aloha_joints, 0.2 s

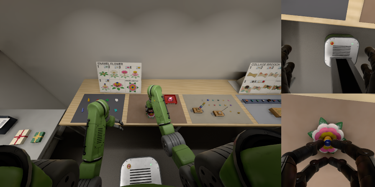R joints -11 -5 45 71 124 143 42, 490 -118 41, 0 0 -100, -4 100 0, 10, tips 19 -13 146, 18 12 145, -18 6 145, -18 -7 144. L joints -3 -55 82 87 117 152 -150, 344 182 103, 0 0 -100, 0 -100 0, 126, tips 18 74 147, 18 -74 147, -18 -74 147, -18 74 147. Torso joints 769. Base. Camera 107 -4 748, 63 -4 -78, -6 -100 0
[-0.059, -0.959, 1.426, 1.526, 2.039, 2.647, -2.614, 1.00, 0.018, 0.074, 0.147, 0.018, -0.074, 0.147, -0.018, -0.074, 0.147, -0.018, 0.074, 0.147, -0.190, -0.095, 0.785, 1.239, 2.163, 2.497, 0.738, 0.08, 0.019, -0.013, 0.146, 0.018, 0.012, 0.145, -0.018, 0.006, 0.145, -0.018, -0.007, 0.144, 0.769, 0.000, 0.000, 0.000]

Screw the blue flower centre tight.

[-0.059, -0.958, 1.429, 1.522, 2.038, 2.649, -2.616, 1.00, 0.018, 0.074, 0.147, 0.018, -0.074, 0.147, -0.018, -0.074, 0.147, -0.018, 0.074, 0.147, -0.172, -0.065, 0.690, 1.323, 2.129, 2.538, 1.203, 0.00, 0.019, -0.008, 0.144, 0.018, 0.006, 0.143, -0.018, 0.004, 0.144, -0.018, -0.004, 0.143, 0.769, 0.000, 0.000, 0.000]
